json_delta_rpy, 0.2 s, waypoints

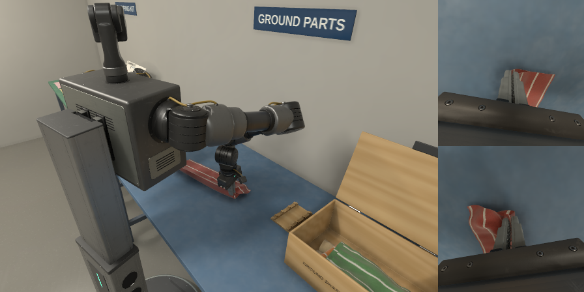R 378 -182 51, 19 0 -98, -98 0 -19, 4. L 377 212 51, 20 0 -98, 98 0 20, 2. Base. Camera -370 -711 803, 68 54 -49, 62 -79 -1

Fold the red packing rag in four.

{"right": {"position": {"x": -28.1, "y": -1.0, "z": -22.1}, "rotation": {"roll": 0.1, "pitch": -3.0, "yaw": 0.0}, "grip": 0.06}, "left": {"position": {"x": -28.6, "y": 0.2, "z": -21.6}, "rotation": {"roll": 0.1, "pitch": -2.6, "yaw": 0.0}, "grip": 0.00}, "base": {"forward": -0.4, "left": 0.0, "turn_left": 0.0}}
